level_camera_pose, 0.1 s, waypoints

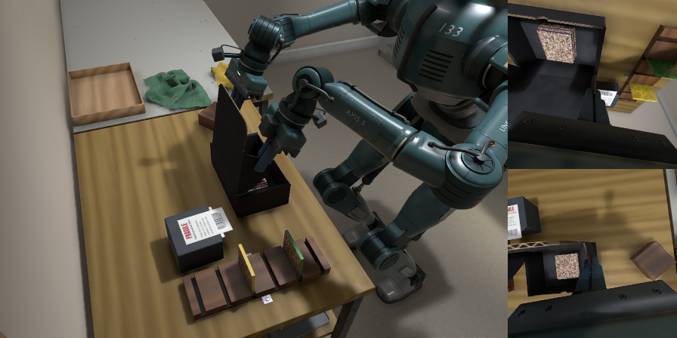R -42 571 784, -37 91 -18, -46 -1 89, 2. L 28 573 606, -45 88 -14, 27 -1 -96, 2. Base. Camera 725, 2 70 72, 100 -3 0
R489643446463591482454499589002 L507643401455588486527499404002 B500500500

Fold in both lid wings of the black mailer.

R494647446444580479468502595003 L510647405441576475542502409003
